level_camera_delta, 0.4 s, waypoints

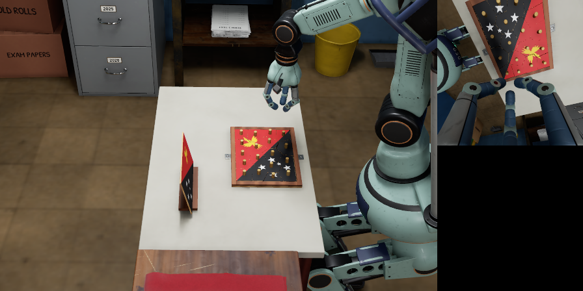R 194 1030 1363, 0 100 1, -66 -1 75, 18, tips 0 -17 146, 14 8 147, -14 9 146. Base. Camera 1178, 1 66 75, 100 -1 0

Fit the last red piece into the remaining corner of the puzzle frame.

R490452488500500500499t500501501i500499499m501500500 B500500500
